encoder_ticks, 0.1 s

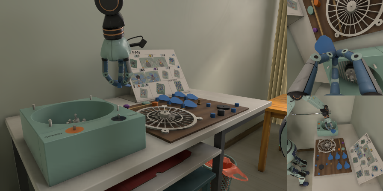R joints -33 36 94 -35 46 -75, 511 228 160, 26 -26 -93, -62 70 -36, 6, tips 0 -6 146, 11 6 146, -12 7 147. Torso joints 305. Base. Camera -43 586 255, 75 -62 -22, -64 -77 -2
1675,2461,3117,1655,2568,1199,6,0,-6,146,11,6,146,-12,7,147,305,0,0,2048

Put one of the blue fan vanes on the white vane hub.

1619,2504,3036,1655,2600,1171,0,0,0,142,-4,2,138,4,1,138,305,0,0,2048
